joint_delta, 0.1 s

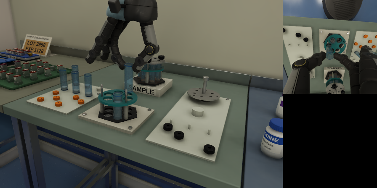R joints 40 66 -4 119 114 7 127, 409 -320 161, 1 5 -100, 23 97 6, 19, tips 0 -23 175, 30 103 173, 0 20 177, -30 98 175. Torso joints 954. Camera -119 -462 295, 91 18 -37, 21 -98 4

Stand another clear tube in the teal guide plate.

R483519483489514516497485t500511496i500505497m500484494r500499501
